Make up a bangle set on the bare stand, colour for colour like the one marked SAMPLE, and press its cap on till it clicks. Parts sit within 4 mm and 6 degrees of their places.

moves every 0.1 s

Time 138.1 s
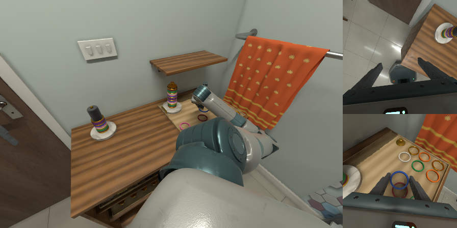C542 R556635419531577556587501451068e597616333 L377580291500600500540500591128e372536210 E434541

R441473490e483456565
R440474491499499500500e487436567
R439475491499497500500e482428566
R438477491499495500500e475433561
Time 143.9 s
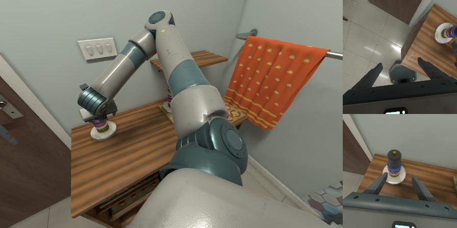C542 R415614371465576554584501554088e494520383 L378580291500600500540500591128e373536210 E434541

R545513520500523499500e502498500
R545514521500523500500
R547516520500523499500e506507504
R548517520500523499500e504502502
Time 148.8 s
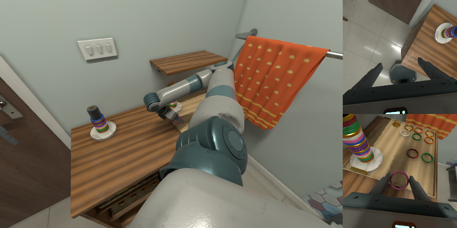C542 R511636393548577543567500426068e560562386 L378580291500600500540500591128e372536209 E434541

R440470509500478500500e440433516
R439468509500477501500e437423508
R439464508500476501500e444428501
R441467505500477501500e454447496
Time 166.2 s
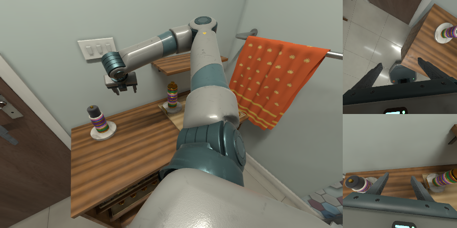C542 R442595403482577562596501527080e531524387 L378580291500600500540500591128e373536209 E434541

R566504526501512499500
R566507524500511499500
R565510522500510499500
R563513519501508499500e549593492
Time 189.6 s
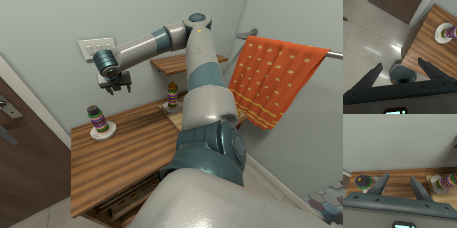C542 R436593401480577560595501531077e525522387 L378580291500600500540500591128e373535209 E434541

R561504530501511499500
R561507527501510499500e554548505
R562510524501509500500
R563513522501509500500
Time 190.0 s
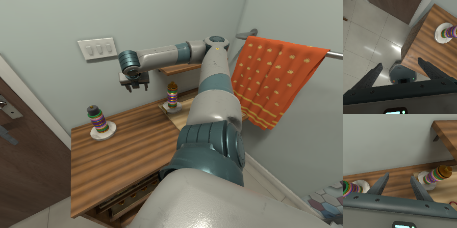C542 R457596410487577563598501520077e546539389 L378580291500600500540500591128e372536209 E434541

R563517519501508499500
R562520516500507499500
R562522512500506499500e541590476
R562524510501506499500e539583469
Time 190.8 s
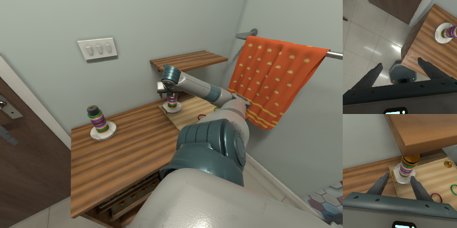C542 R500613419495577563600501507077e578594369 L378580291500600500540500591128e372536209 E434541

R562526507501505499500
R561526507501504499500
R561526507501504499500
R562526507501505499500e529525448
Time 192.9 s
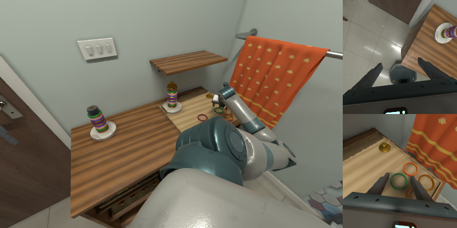C542 R591643431525577559592500461077e605615316 L377580291500600500540500591128e372536210 E434541

R501506500
R501514501
R501518500
R500515500
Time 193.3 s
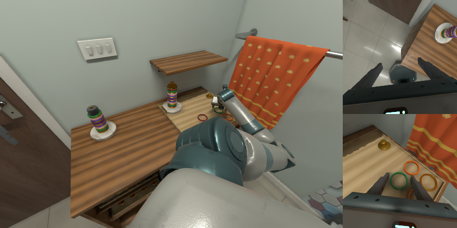C542 R591648432525577559592500461077e605617315 L377580291500600500540500591128e372536210 E434541

R500508499
hold
hold
R500499499500500500483
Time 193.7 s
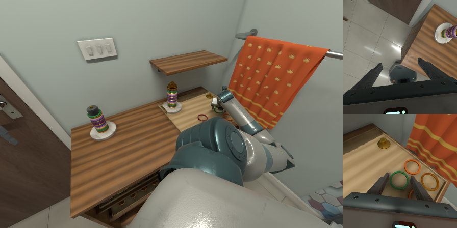C542 R591650432525577559592500461072e604618315 L377580291500600500540500591128e372536210 E434541

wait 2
R501499499
R500497499
R498484498e500498504
R492471496500501500500
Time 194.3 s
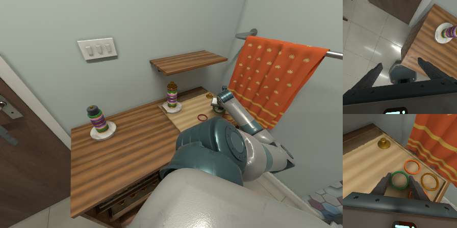C542 R591648432525577559592500461065e604617315 L377580291500600500540500591128e372536210 E434541

R476467491500503500500
R458472485500505500500
R445476482500506500500e485504528
R440478481500505500500e481505533
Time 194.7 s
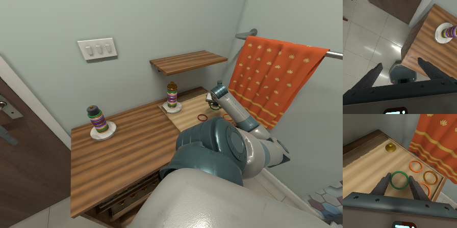C542 R579638428528577558590500457065e602617321 L377580291500600500540500591128e372536210 E434541

R438479482500504500500e478503538
R438479483
R438479484e480487546
R438478485e487469552
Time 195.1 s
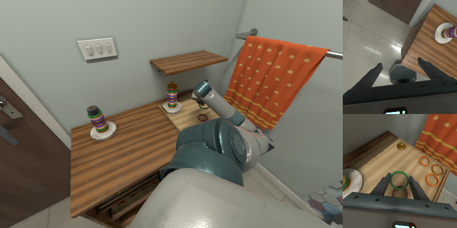C542 R556631422530576557589500454065e596616335 L377580291500600500540500591128e372536210 E434541

R437478486499499501500e489455556
R436478487499498501500e485449559
R436479488499496501500e480443559
R435479488499495500500e474437560
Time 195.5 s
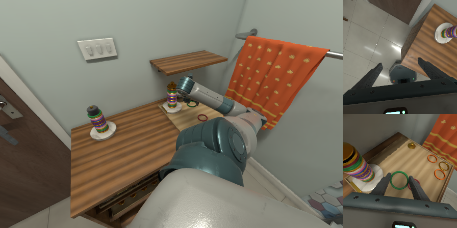C542 R534624418529576558590500456065e591600355 L378580291500600500540500591128e372536209 E434541

R435478489499493500500e466437557
R434478490499492500500e460445552
R434478491499491501500e454451546
R434477493500490501500e452452541
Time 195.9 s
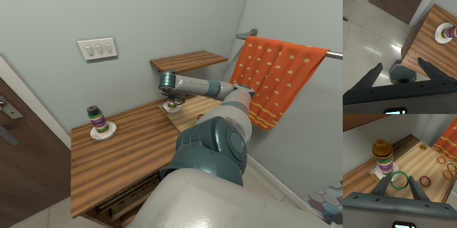C542 R511617415524576560593499464065e578579374 L378580291500600500540500591128e372536209 E434541

R434477493500490501500e450448537
R434476493499489501500
R434477493499489501500
R434477492499488501500
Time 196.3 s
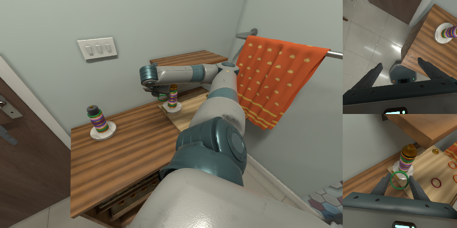C542 R487608413516577562597500476065e560560386 L378580291500600500540500591128e372535209 E434541

R434478491500488501500e447443515
R435479490500487500500
R435480488500486500500
R434482486500485501500
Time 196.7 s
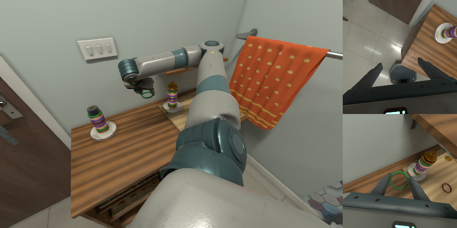C542 R464602410507577564600499491065e541541390 L378580291500600500540500591128e372536209 E434541

R434483483500485501500
R434485481500484501500e451469497
R434487478500483501500e451475495
R434489476500482501500e454479494
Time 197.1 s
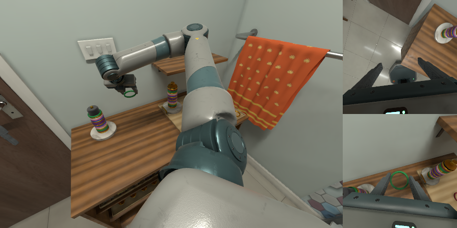C542 R440597405494577564600499510065e522528389 L378580291500600500540500591128e373536209 E434541

R434491474500481501500e455481492
R435493471500480501500e455478488
R436495468500479501500e456475485
R438497466500478501500e458480485
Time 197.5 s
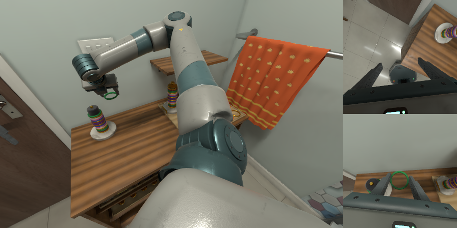C542 R416594395479576561595500533065e506519385 L378580291500600500540500591128e373535209 E434541

R441501465500478501500e461490488
R447507468499480500500e465499491
R462514476499486501500e473506495
R479518486500492501500e482510499
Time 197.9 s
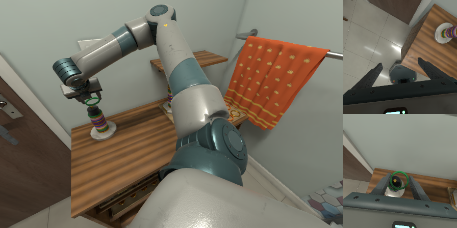C542 R397597385466577554584500553065e493516381 L378580291500600500540500591128e373536209 E434541

R492514494500496501500
R498507497
hold
hold
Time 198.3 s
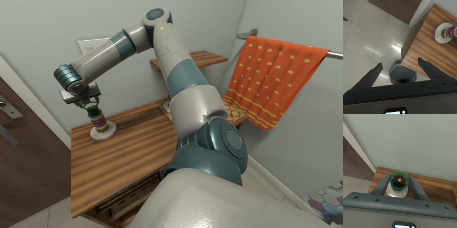C542 R395601383464577553583500556065e492518382 L378580291500600500540500591128e373535209 E434541

R501499499
hold
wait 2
R502499499
hold
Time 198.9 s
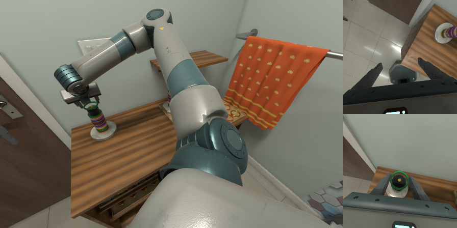C542 R395601383464577553583500556065e492519382 L378580291500600500540500591128e373536209 E434541

hold
hold
R500502499
R500506499
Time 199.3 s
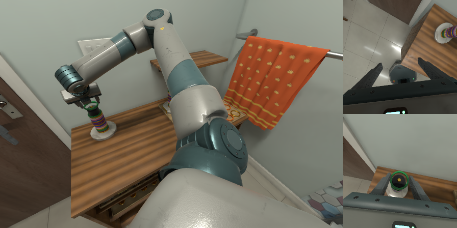C542 R395602383464577553583500556065e492519382 L378580291500600500540500591128e373536209 E434541

R500511499
R500513499e492501498
R500515499e489497495
R500516498e490498496
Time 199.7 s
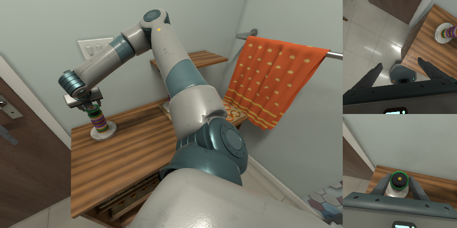C542 R395607383464577553583500556065e490519381 L378580291500600500540500591128e373535209 E434541

R501515499
R501513499500500500523
R501508499
hold
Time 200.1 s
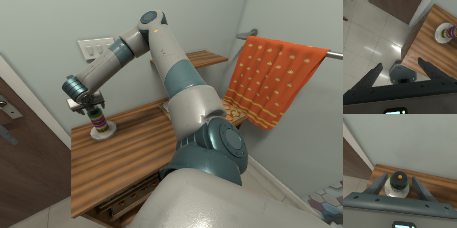C542 R395612384464577553583500556088e488520381 L378580291500600500540500591128e373535209 E434541

hold
hold
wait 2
R506488492
R512475485
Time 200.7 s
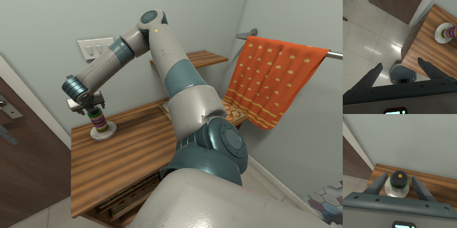C542 R396610382464577553583500556088e488520381 L378580291500600500540500591128e373535209 E434541

R522462484500503500500e515481497
R531458491500508500500e521480498
R540464508500514500500e525486501
R546473524500519500489e528493504
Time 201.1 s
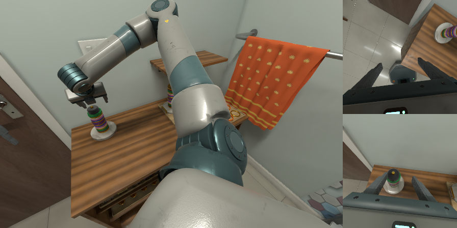C542 R407597381469577556588501547088e496513381 L378580291500600500540500591128e373536210 E434541

R552483533500522499500e531499507
R556489535500523499500e532504508
R560495532500523499500e533508509
R562499529501523500500e534512509
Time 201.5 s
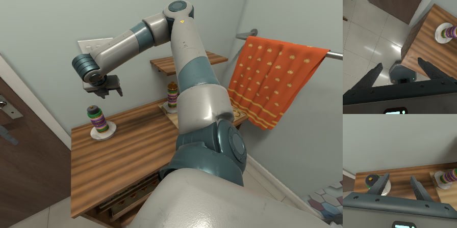C542 R427594393485577562598501522077e509514383 L378580291500600500540500591128e373536209 E434541

R564505526501522499500e535516510
R565509523500521499500
R565514520500519499500
R565517517500518499500
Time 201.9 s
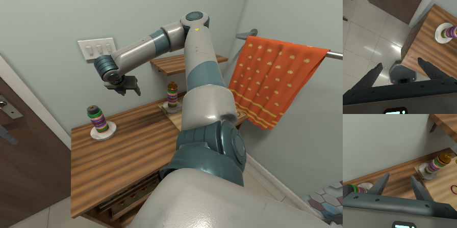C542 R449597401501577564600501498077e523520387 L378580291500600500540500591128e373536209 E434541

R564520514501517499500
R563522511501517500500e541539507
R563525509500516500500
R563526508500515499500
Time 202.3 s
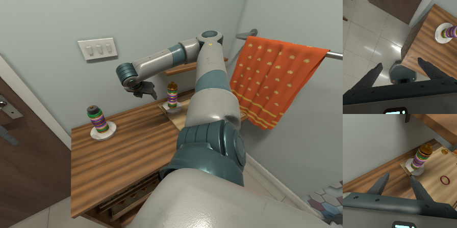C542 R472606406513577562598501479077e540535389 L378580291500600500540500591128e373536209 E434541

R562527508500514499500
R559525507501514499500
R548520505501511499500
R535514503501508499500
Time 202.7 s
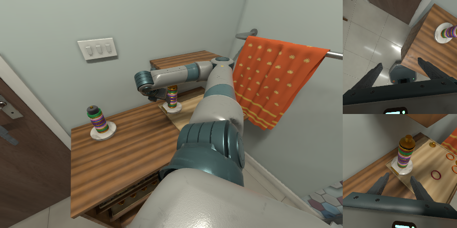C542 R490615408522577560593501464077e557557387 L378580291500600500540500591128e372536209 E434541

R526510502501506499500e517529493
R522509502500505499500e514517493
R522508502500505499500e515510493
R524508503500505500500e519509491
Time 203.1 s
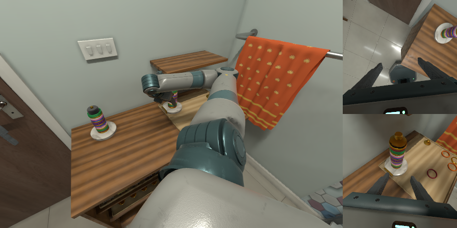C542 R498618409527577558591500459077e564567384 L378580291500600500540500591128e372536209 E434541

R536514503501507500500e528513486
R548519504501508500500e539524477
R557521505501508500500e546532468
R560522505500507500500e548533462
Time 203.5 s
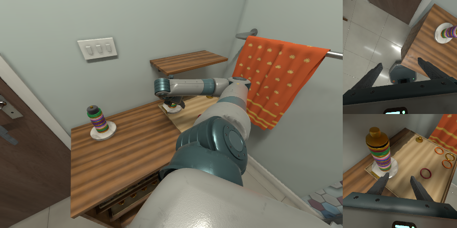C542 R515625411531577555587501450077e576575376 L378580291500600500540500591128e372536209 E434541

R562522504500505499500
R562521503501503499500
R562520502501500500500e547537441
R562519501501497500500e544541433
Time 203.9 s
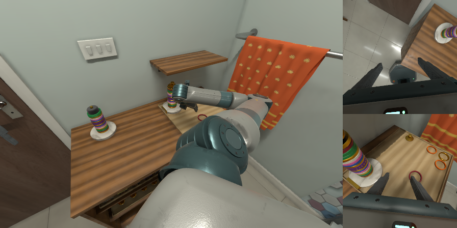C542 R537633412533577554585500448077e594587358 L378580291500600500540500591128e372536209 E434541

R562517499501493500500e542545422
R559516497501489499500e535545417
R546519496501489499500e522542427
R531521497501491499500e510536444
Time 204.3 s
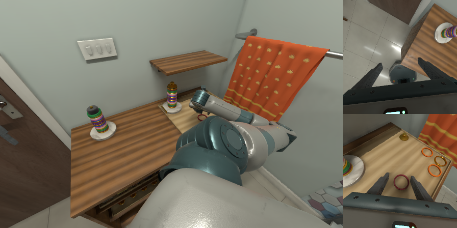C542 R555640412526577558591500459077e607603330 L377580291500600500540500591128e372536210 E434541

R515516498e502523469
R506508499
hold
hold
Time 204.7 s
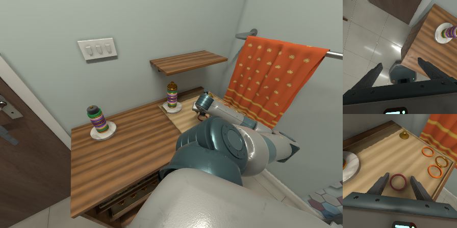C542 R558643412525577559592500461077e608608322 L377580291500600500540500591128e372536210 E434541

hold
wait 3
R499499499
hold
hold
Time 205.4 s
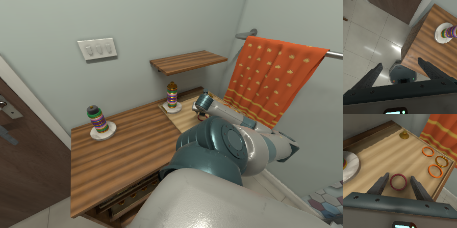C542 R558643412525577559592500461077e608608322 L377580291500600500540500591128e372536210 E434541

hold
R500507498e494514495
R499514498e489524490
R499518498e489524489
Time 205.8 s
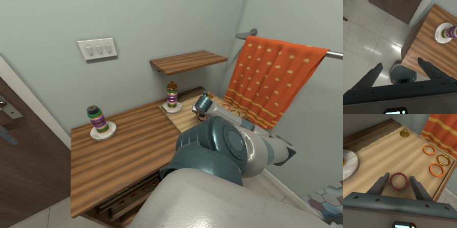C542 R557647412525577559592500461077e606612321 L377580291500600500540500591128e372536210 E434541

R499514499
R499508498
R500503499
hold
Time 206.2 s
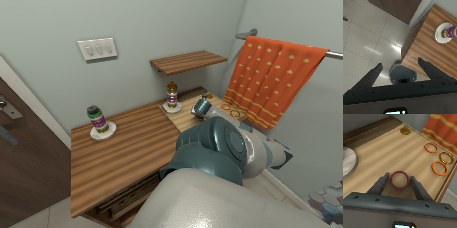C542 R557650412525577559592500461077e604616319 L377580291500600500540500591128e372536210 E434541

R501499499500500500484
hold
hold
hold
R500496499
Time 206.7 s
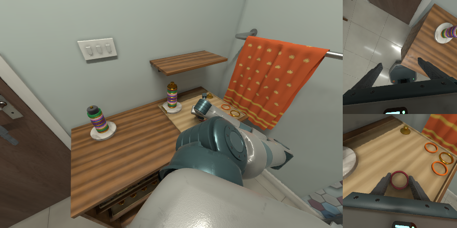C542 R557650412525577559592500461065e604616319 L377580291500600500540500591128e372536210 E434541

R497485499500499500495
R491475500
R473477502500496500500
R454487505500493500500e482501537
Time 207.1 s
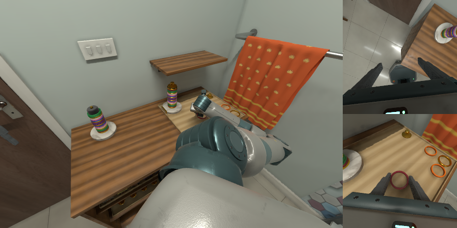C542 R553644412524577559593500463065e604614324 L377580291500600500540500591128e372536210 E434541

R440494506500491500500
R434496506500490501500
R434493504500490501500
R435491502500490501500
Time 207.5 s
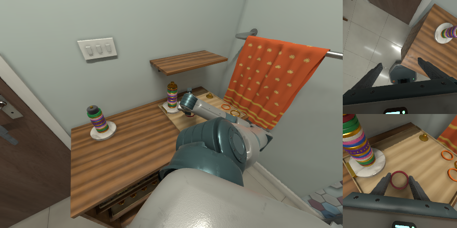C542 R531642414517577562596500474065e594614340 L377580291500600500540500591128e372536209 E434541

R435487500500490501500e465494546
R436484499500489501500e463491545
R437480498500489501500e461487545
R438477497500489500500e464471550
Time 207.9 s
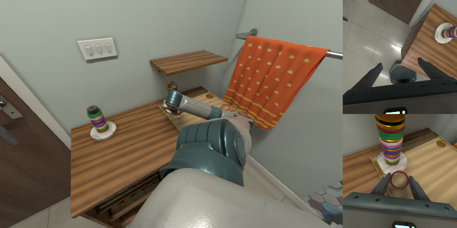C542 R508637415509577564599500486065e582611356 L378580291500600500540500591128e372536209 E434541

R439473495500489500500e467447556
R441470493499489501500e467434555
R443467491499489501500e464433549
R446466490499490501500
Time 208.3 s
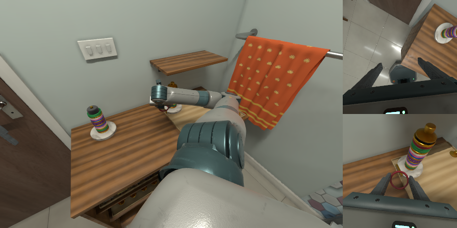C542 R487628413501576565600500499065e569590376 L378580291500600500540500591128e372536209 E434541

R458470491499492501500
R470476492499493501500
R477481493499494501500
R480482494
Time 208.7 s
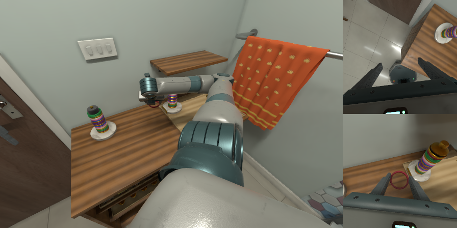C542 R474619411495577564600500508065e560572385 L378580291500600500540500591128e372536209 E434541

R481481495500496500500e477406511
R475477492500495500500e469401506
R465475488499493500500
R455471485499491500500
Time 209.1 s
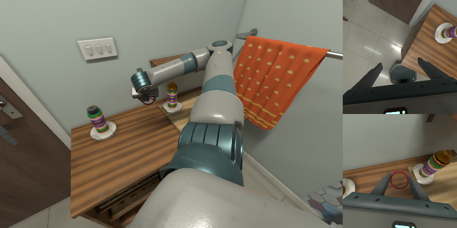C542 R465612409492576564599500513065e549539388 L378580291500600500540500591128e372536209 E434541

R448470483499489500500
R444471481499489501500
R442473479499488501500
R440476477499488501500e450465490
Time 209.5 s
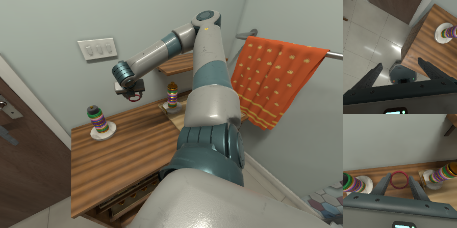C542 R445602403484577562597500526065e531518385 L378580291500600500540500591128e372536209 E434541

R440479476500488501500e450471489
R440483476500488501500e449476488
R439486476500488501500e451485490
R439489475500487501500e452491490
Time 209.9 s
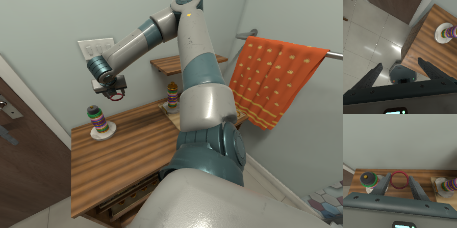C542 R424596395475577559592500539065e513508381 L378580291500600500540500591128e373536209 E434541

R439493474500487501500e451494489
R441498474500488501500e451495487
R445504475500489501500e452499487
R457510480500491501500e460504490
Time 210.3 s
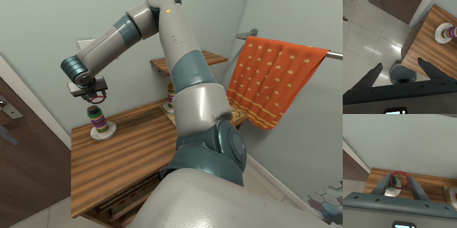C542 R402595386467577555585500552065e496505377 L378580291500600500540500591128e373536209 E434541

R473516487e471509496
R488516494500497501500e483511500
hold
hold
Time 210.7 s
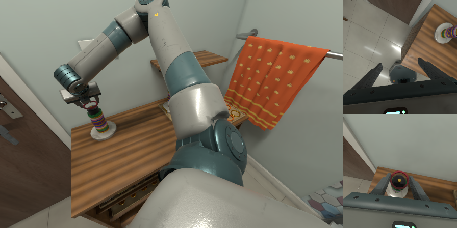C542 R395601383463577553583501556065e489508376 L378580291500600500540500591128e373535209 E434541

hold
hold
hold
R501504499
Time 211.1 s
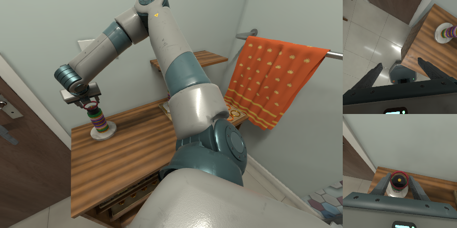C542 R395601383463577553582501557065e489508376 L378580291500600500540500591128e373535209 E434541

R501509499
R501514499
R500516499
R500516498
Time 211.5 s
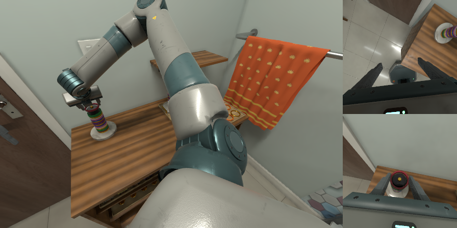C542 R395605383463577553583501556065e488510376 L378580291500600500540500591128e373535209 E434541

R501515498500500500523
R501509499
R501504499
hold
